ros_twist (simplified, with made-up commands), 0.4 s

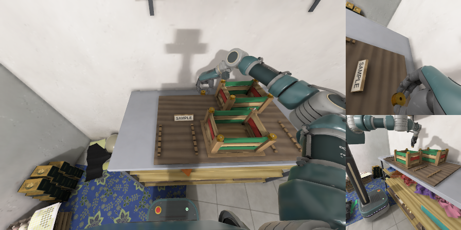R 637 -199 975, 0 -1 -100, 47 88 0, 18, tips 15 27 125, 24 61 125, 6 59 126, -10 42 57, -22 42 51. Base. Camera 120 -20 1395, 64 -1 -77, -2 -100 -1

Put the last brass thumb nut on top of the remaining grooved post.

twist: {linear: {x: -0.102, y: -0.201, z: 0.029}, angular: {x: 0.00, y: 0.00, z: 0.75}}
gripper: {position: 0.003}
thumb: {thumb_x: 0.000, thumb_y: 0.000, thumb_z: 0.000}
index: {index_x: 0.000, index_y: 0.000, index_z: 0.000}
middle: {middle_x: 0.000, middle_y: 0.000, middle_z: 0.000}
ring: {ring_x: 0.000, ring_y: 0.003, ring_z: -0.002}
little: {little_x: 0.000, little_y: 0.000, little_z: 0.000}
cmd_vel: {linear: {x: 0.000, y: 0.000}, angular: {z: 0.000}}
